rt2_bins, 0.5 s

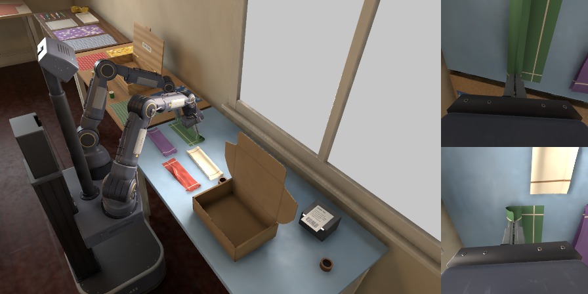R 572 16 58, 26 0 -97, -97 -1 -26, 2. L 568 204 59, 26 0 -97, -97 -1 -26, 2. Base. Camera -148 -1155 1070, 47 62 -63, 81 -58 3

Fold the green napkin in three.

0 110 128 116 128 106 128 248 109 128 116 128 106 128 248 128 128 128
